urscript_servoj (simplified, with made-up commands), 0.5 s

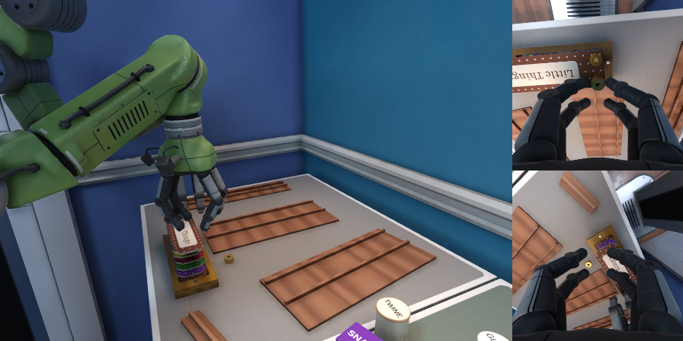R joints -29 -54 72 98 113 156 -10, 290 -80 140, 0 0 -100, -88 47 0, 28, tips 18 -22 147, 18 22 147, -18 22 146, -18 -22 147. L joints -27 -43 53 103 118 151 51, 301 86 94, 0 0 -100, 6 100 0, 21, tips 19 18 146, 18 -19 147, -18 -18 146, -18 18 146. Torso joints 751. Base. Camera 241 -589 386, 30 90 -31, 94 -33 -5
right: servoj([-0.5138, -0.9494, 1.2618, 1.7115, 1.9720, 2.7228, -0.1695])
right: rq_move(198)
right: set_thumb([0.018, -0.022, 0.147])
right: set_index([0.018, 0.022, 0.147])
right: set_middle([-0.018, 0.022, 0.146])
right: set_ring([-0.018, -0.022, 0.147])
left: servoj([-0.4703, -0.7422, 0.9333, 1.7942, 2.0512, 2.6311, 0.8917])
left: rq_move(212)
left: set_thumb([0.019, 0.018, 0.146])
left: set_index([0.018, -0.019, 0.147])
left: set_middle([-0.018, -0.018, 0.146])
left: set_ring([-0.018, 0.018, 0.146])
set_torso([0.751])
set_base([0.000, 0.000, 0.0000])

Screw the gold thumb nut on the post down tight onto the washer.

right: servoj([-0.5137, -0.9585, 1.2778, 1.7067, 1.9654, 2.7303, -0.1760])
right: rq_move(199)
right: set_index([0.018, 0.021, 0.147])
right: set_middle([-0.018, 0.022, 0.147])
right: set_ring([-0.018, -0.021, 0.147])
left: servoj([-0.4221, -0.7864, 0.9107, 1.8675, 2.0424, 2.6458, 2.0449])
left: rq_move(211)
left: set_thumb([0.019, 0.019, 0.146])
left: set_index([0.018, -0.020, 0.147])
left: set_middle([-0.018, -0.019, 0.147])
set_torso([0.749])
